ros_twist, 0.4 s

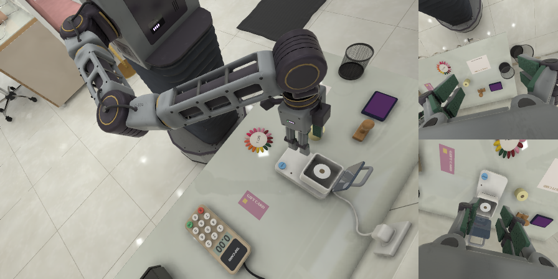R 738 -129 218, 20 -1 -98, 0 100 -1, 46. L 557 222 358, 0 0 -100, 0 100 0, 112. Camera 805 -370 718, -47 18 -87, 73 63 -26

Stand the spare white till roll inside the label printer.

finished: true
